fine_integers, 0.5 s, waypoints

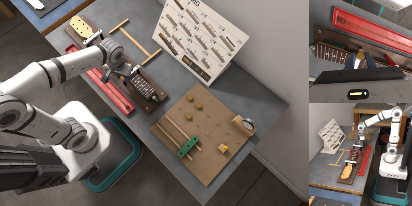R 402 28 90, 0 0 -100, -41 91 0, 32. Camera 251 -363 891, 20 23 -95, 72 -70 -2
40162,2839,9030,-6619,30690,-5,3155

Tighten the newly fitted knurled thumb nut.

40166,2838,9018,-22784,21599,-3,3155
